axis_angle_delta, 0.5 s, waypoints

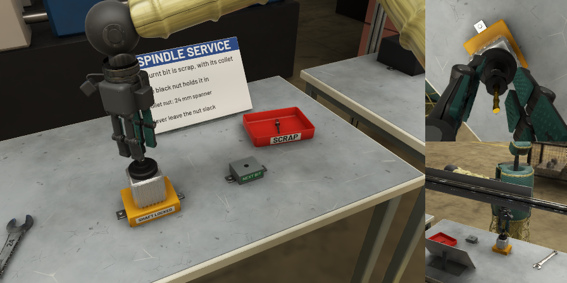R 704 -102 179, 0 1 -100, 31 -95 -1, 36. Base. Camera 203 180 568, 58 -57 -58, -73 -68 -5

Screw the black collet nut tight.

position: 0.0 0.0 0.0; rotation: 0.12 0.09 -0.99 0.1; gripper: 0.0
base: 0.0 0.0 0.0
